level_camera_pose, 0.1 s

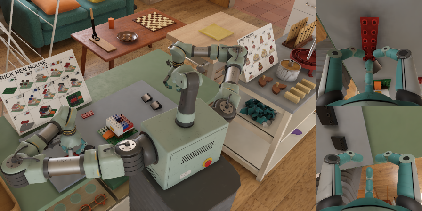R 149 1015 1330, 0 100 0, 100 0 2, 32, tips 0 -24 132, 21 12 133, -21 12 132. L -318 1078 891, 1 100 0, -92 1 40, 22, tips 0 20 133, 17 -10 133, -16 -9 133. Base. Camera 1965, 4 65 76, 100 -6 0
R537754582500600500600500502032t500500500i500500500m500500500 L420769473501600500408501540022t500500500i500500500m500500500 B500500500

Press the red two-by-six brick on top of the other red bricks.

R537754583500600500600500502032 L425760477501600500416501554008t500491494i488508492m512507491
